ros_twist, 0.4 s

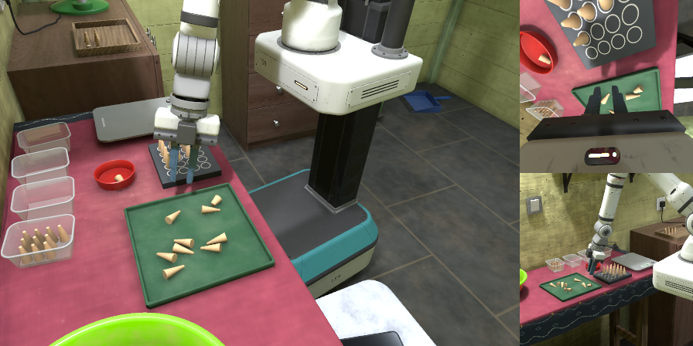R 514 190 56, 27 14 -95, -86 47 -17, 20. Base. Camera 715 721 506, -46 -64 -62, -83 56 4

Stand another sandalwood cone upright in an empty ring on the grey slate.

twist: {linear: {x: 0.062, y: 0.072, z: -0.011}, angular: {x: 0.85, y: -0.33, z: -0.70}}
gripper: {position: 0.020}
cmd_vel: {linear: {x: 0.000, y: 0.000}, angular: {z: 0.000}}
